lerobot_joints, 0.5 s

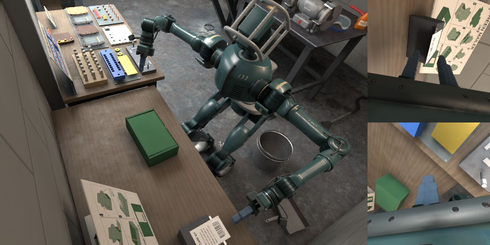R joints 102 81 -76 116 -79 86 -90, 423 -331 900, 38 23 -90, -71 -54 -44, 0. L joints 116 88 -120 98 -85 14 -95, 572 470 868, 93 -18 -31, 31 -6 95, 35. Torso joints 176. Base. Camera 939 475 1647, -48 -42 -77, -76 64 13
{"right_j1.pos": 101.6, "right_j2.pos": 81.4, "right_j3.pos": -75.9, "right_j4.pos": 115.9, "right_j5.pos": -79.0, "right_j6.pos": 85.7, "right_j7.pos": -89.5, "right_grip.pos": 0, "left_j1.pos": 116.2, "left_j2.pos": 88.0, "left_j3.pos": -120.2, "left_j4.pos": 98.0, "left_j5.pos": -85.3, "left_j6.pos": 14.2, "left_j7.pos": -94.8, "left_grip.pos": 32, "t1.pos": 176.2, "forward.pos": 0.0, "left.pos": 0.0, "turn_left.pos": 0.0}

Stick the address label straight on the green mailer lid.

{"right_j1.pos": 101.6, "right_j2.pos": 81.4, "right_j3.pos": -75.9, "right_j4.pos": 115.9, "right_j5.pos": -79.0, "right_j6.pos": 85.7, "right_j7.pos": -89.5, "right_grip.pos": 0, "left_j1.pos": 113.1, "left_j2.pos": 80.7, "left_j3.pos": -120.3, "left_j4.pos": 92.1, "left_j5.pos": -83.0, "left_j6.pos": 10.7, "left_j7.pos": -93.9, "left_grip.pos": 32, "t1.pos": 176.2, "forward.pos": 0.1, "left.pos": 0.0, "turn_left.pos": 0.0}
